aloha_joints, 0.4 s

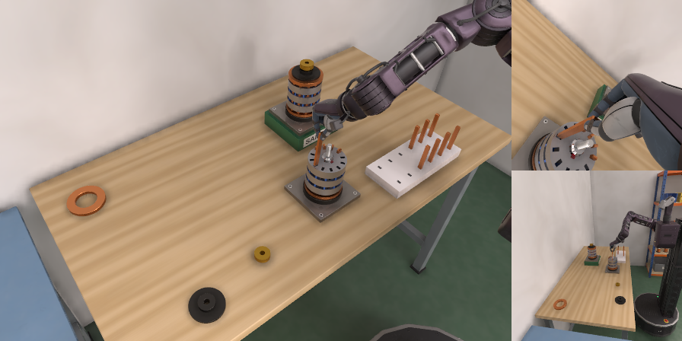R joints 114 -2 -119 93 70 -66 106, 524 111 239, 6 0 -100, 100 -5 6, 0, tips 13 33 104, 14 47 105, 5 38 53, -9 36 47, -19 36 43. Torso joints 719. Base. Camera 19 681 891, 56 -42 -72, -60 -80 0
[1.986, -0.027, -2.069, 1.626, 1.225, -1.145, 1.844, 0.00, 0.013, 0.033, 0.104, 0.014, 0.047, 0.105, 0.005, 0.038, 0.053, -0.009, 0.036, 0.047, -0.019, 0.036, 0.043, 0.719, 0.000, 0.000, 0.000]

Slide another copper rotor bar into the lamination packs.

[1.975, -0.033, -2.074, 1.618, 1.219, -1.147, 1.854, 0.00, 0.014, 0.047, 0.099, 0.016, 0.035, 0.100, 0.005, 0.038, 0.053, -0.009, 0.036, 0.046, -0.018, 0.035, 0.043, 0.719, 0.000, 0.000, 0.000]
